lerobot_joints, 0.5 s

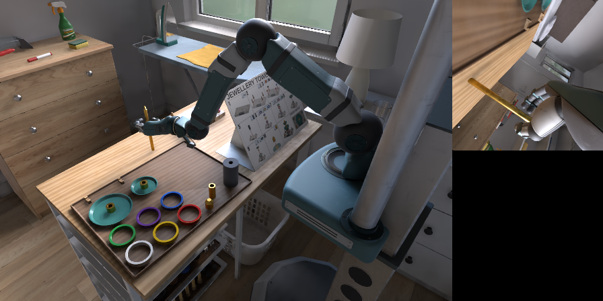R joints -21 49 106 -58 -82, 721 218 956, 94 -28 -18, 29 96 3, 30, tips 15 24 124, 24 70 126, 6 69 125. Torso joints 636. Base. Camera -139 668 1534, 56 -56 -61, -71 -71 0
{"j1.pos": -20.8, "j2.pos": 49.4, "j3.pos": 105.6, "j4.pos": -57.8, "j5.pos": -82.1, "grip.pos": 31, "thumb_x.pos": 15.3, "thumb_y.pos": 24.4, "thumb_z.pos": 124.3, "index_x.pos": 24.2, "index_y.pos": 69.6, "index_z.pos": 125.6, "middle_x.pos": 6.2, "middle_y.pos": 69.4, "middle_z.pos": 125.1, "t1.pos": 636.2, "forward.pos": 0.0, "left.pos": 0.0, "turn_left.pos": 0.0}

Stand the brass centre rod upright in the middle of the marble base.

{"j1.pos": -20.5, "j2.pos": 44.1, "j3.pos": 102.6, "j4.pos": -35.1, "j5.pos": -70.2, "grip.pos": 32, "thumb_x.pos": 14.5, "thumb_y.pos": 24.2, "thumb_z.pos": 124.3, "index_x.pos": 24.2, "index_y.pos": 70.6, "index_z.pos": 125.5, "middle_x.pos": 6.2, "middle_y.pos": 70.2, "middle_z.pos": 125.1, "t1.pos": 636.2, "forward.pos": 0.0, "left.pos": 0.0, "turn_left.pos": 0.0}
